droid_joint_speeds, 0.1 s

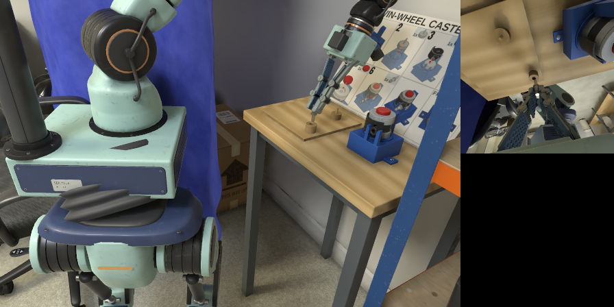R joints 58 44 -13 81 6 84 -10, 205 -412 906, -21 42 -88, -88 -47 -1, 9. Torso joints 311. Base. Camera -595 -193 1250, 85 -1 -52, 0 -100 2

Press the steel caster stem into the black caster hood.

[0.27, -0.47, 0.00, 0.66, 0.27, -0.67, -0.23, 1.00, 0.000, 0.000, 0.000, 0.00]
